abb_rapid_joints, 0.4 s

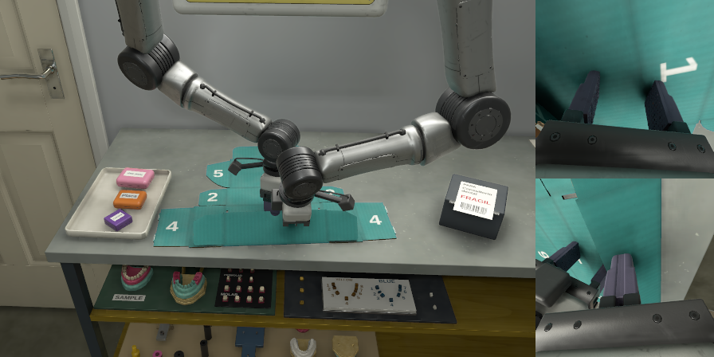R joints -1 22 -102 101 -29 -83 11, 28 -31 52, 39 4 -92, -92 -7 -40, 0. L joints 29 12 -117 93 22 -70 1, 114 3 15, 0 0 -100, 95 -32 0, 56. Torso joints 721. Base. Camera -780 -22 704, 82 5 -57, 5 -100 0
T_ROB_R: MoveAbsJ [-0.6,22.0,-102.2,101.0,-28.7,-82.8,11.3], vmax, fine, tool0;
T_ROB_R: g_MoveTo 0.0;
T_ROB_L: MoveAbsJ [28.7,11.9,-116.7,92.6,21.6,-70.2,1.4], vmax, fine, tool0;
T_ROB_L: g_MoveTo 56.0;
Set_torso [720.7];
Set_base [0.0,0.0,0.0];

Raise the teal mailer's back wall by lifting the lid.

T_ROB_R: MoveAbsJ [-1.3,33.6,-97.8,116.8,-19.9,-80.8,16.5], vmax, fine, tool0;
T_ROB_R: g_MoveTo 0.4;
T_ROB_L: MoveAbsJ [28.1,11.6,-116.8,90.9,21.4,-69.0,1.3], vmax, fine, tool0;
Set_base [0.0,0.1,0.0];
